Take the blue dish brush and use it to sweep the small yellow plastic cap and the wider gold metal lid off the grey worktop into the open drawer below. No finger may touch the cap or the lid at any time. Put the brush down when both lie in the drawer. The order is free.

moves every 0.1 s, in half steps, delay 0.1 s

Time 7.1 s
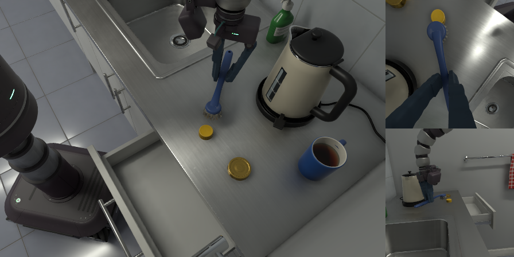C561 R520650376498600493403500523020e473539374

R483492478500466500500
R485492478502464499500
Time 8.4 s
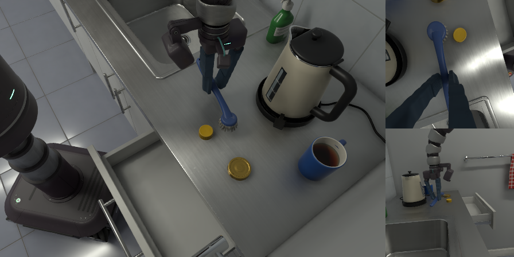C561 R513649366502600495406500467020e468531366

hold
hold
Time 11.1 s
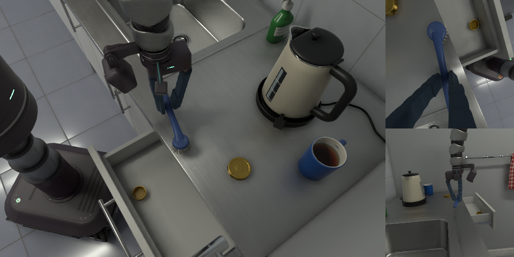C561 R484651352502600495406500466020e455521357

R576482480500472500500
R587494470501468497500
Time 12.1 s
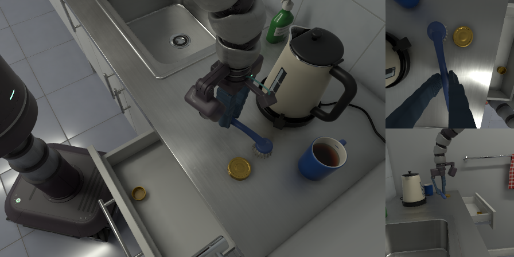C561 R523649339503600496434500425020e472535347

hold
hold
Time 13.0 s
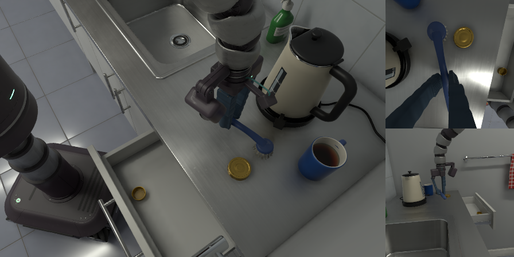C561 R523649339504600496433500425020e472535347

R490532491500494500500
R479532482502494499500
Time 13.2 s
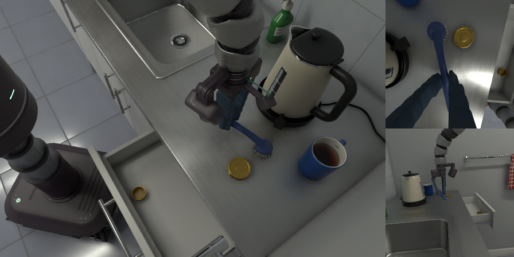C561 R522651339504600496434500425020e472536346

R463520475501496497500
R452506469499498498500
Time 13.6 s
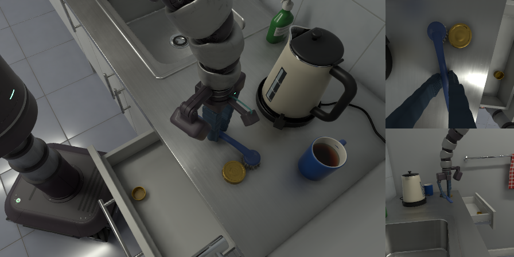C561 R515657334505600497437501423020e470537342

R450496468
R451496467
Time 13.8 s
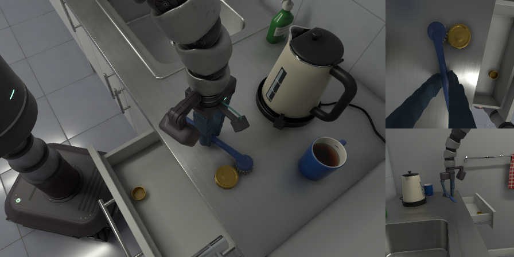C561 R510656330505600497437501423020e467534339

R451496467
R451494467
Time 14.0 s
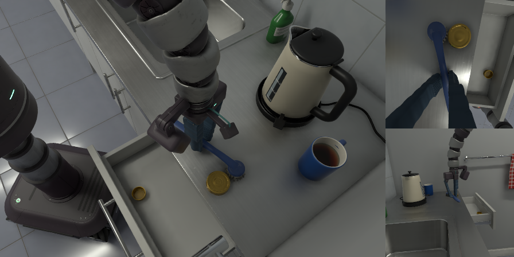C561 R504657325505600497437501423020e465532335

R449496466
R451496465
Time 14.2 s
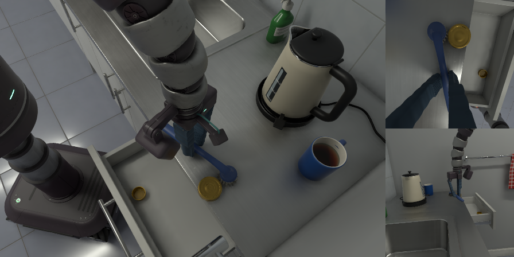C561 R499656322505600497437501423020e462530332

R450496468
R456496474
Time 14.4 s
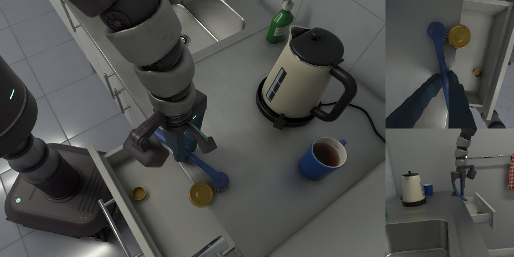C561 R493657318505600497437501423020e459528328

R468496478
R479498489
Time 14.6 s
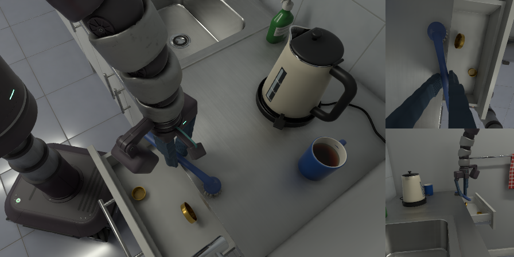C561 R490656315505600497437501423020e456527325

hold
hold
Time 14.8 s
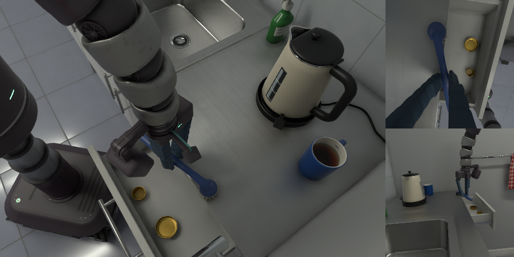C561 R488656314505600497437500423020e455526323

hold
hold
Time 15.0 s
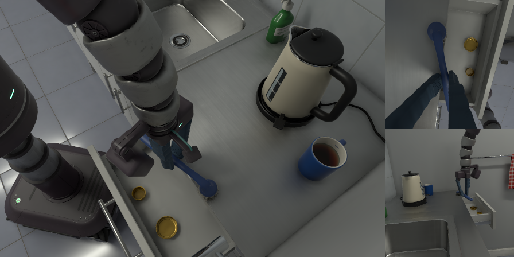C561 R488656314504600496437500423020e455526323

hold
R498496501
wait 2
R505476509500508500500
R514458516500516500500
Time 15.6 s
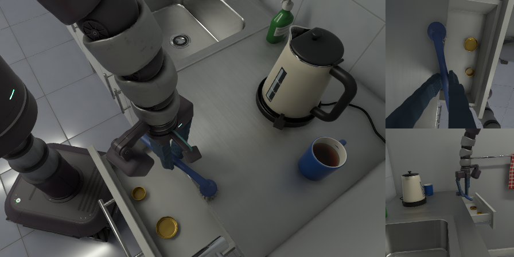C561 R488656314504600496437500423020e455526324

R522460530500526500500
R525474544500534500500
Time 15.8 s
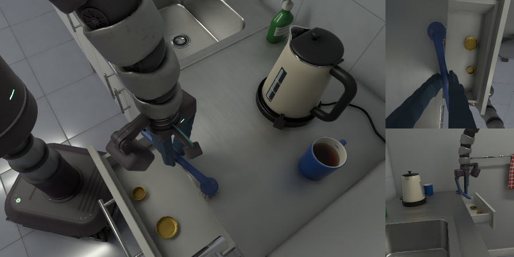C561 R489652315504600496432500426020e455523326

R525486555497536499500
R524494559497536499500
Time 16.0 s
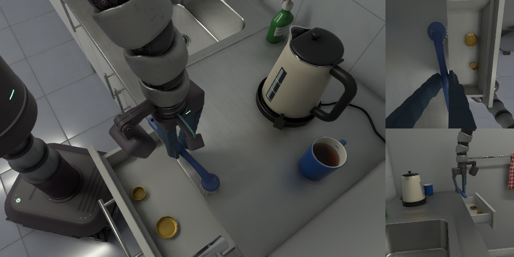C561 R492650320503600496423500436020e457522331

R524498559499536498500
R524498559499536498500
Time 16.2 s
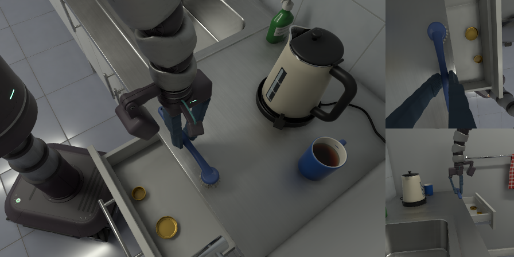C561 R495649327503600494415499447020e459522338

R522498560500536500500
R520498561500538500500
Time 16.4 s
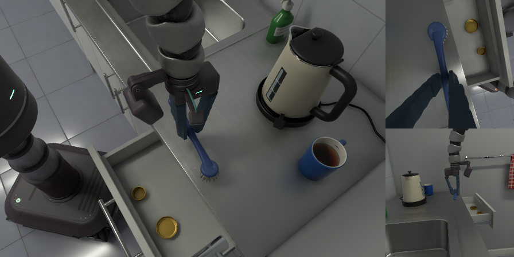C561 R498649333502600493409499460020e461523344

R522496558499538498500
R523496557499536498500
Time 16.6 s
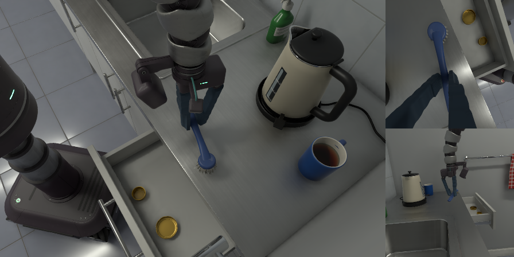C561 R500650340500600492404498474020e463525350

R522498560501536497500
R522498558499536498500
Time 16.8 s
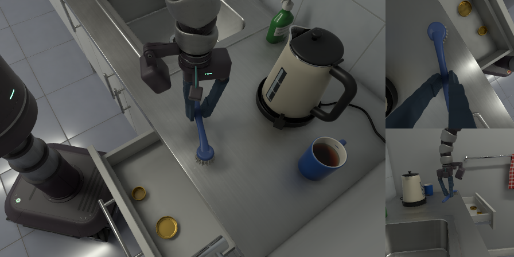C561 R503649346500600492401499487020e464526355

R524498559499538498500
R522500560500538500500
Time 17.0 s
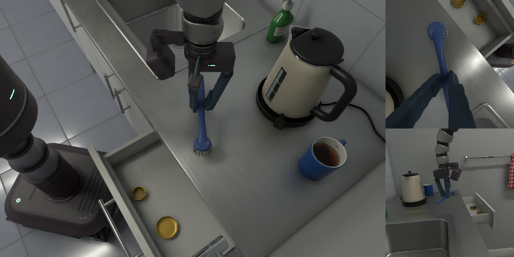C561 R505649353499600491400499501020e466528360

R522498560501536497500
R522498558499536498500
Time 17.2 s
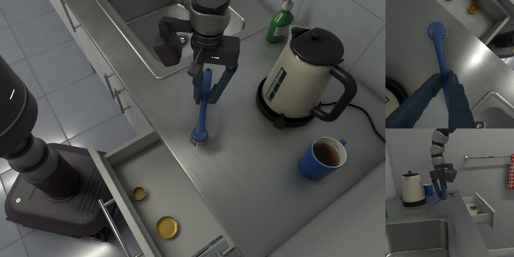C561 R508650359497600491401499516020e468530364

R522498558500538500500
R522498558500536500500
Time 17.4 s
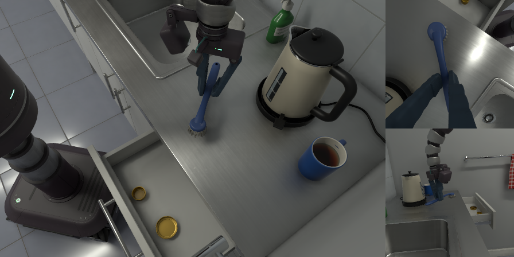C561 R511650366497600491405499530020e469533368

R523496557499536498500
R521500556499536498500
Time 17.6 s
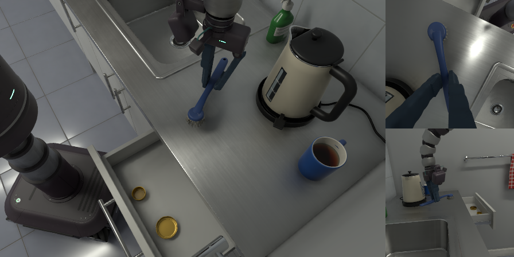C561 R513650373495599491410499543020e471536371

R520500552499534498500
R517502545499532498500
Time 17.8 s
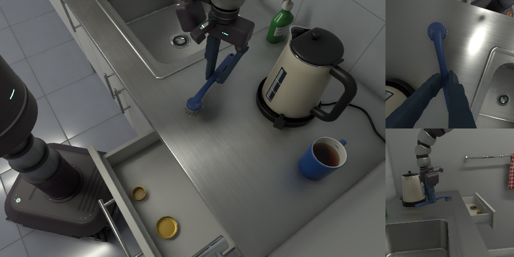C561 R516650379494599491417500555020e472540375

R510516533499524498500
R508522521501516497500
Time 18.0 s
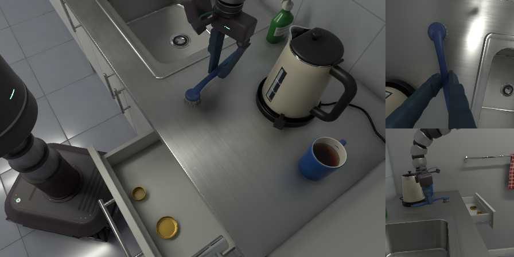C561 R518651384493599492424500565020e474544378

R499530509502510499500
R498530501500506500500
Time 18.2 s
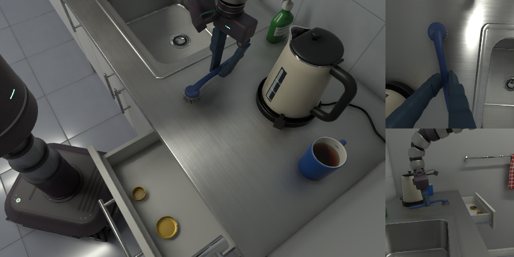C561 R519654387493599492429500570020e475548379

R499518498
R499502498499502498500
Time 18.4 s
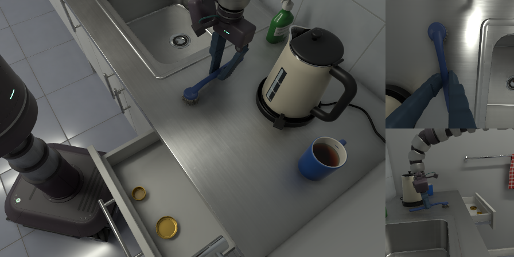C561 R519657387492599493430500572020e475551379

hold
R497494499502500499500
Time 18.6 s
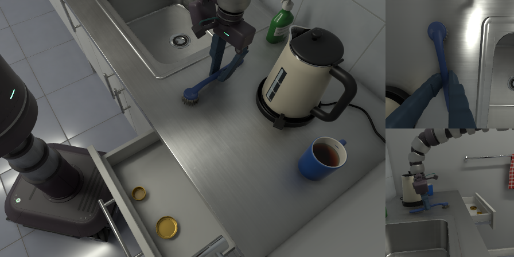C561 R519659387492599492431500572020e475552380

hold
hold
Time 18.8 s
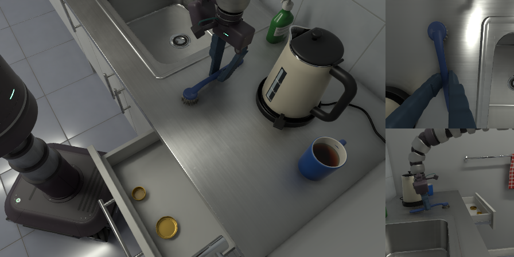C561 R519659387493599493431500572020e475552379

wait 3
R499496496
hold
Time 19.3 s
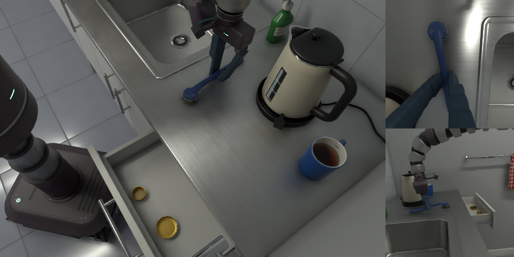C561 R519658387493599493431500572020e475551379

hold
hold
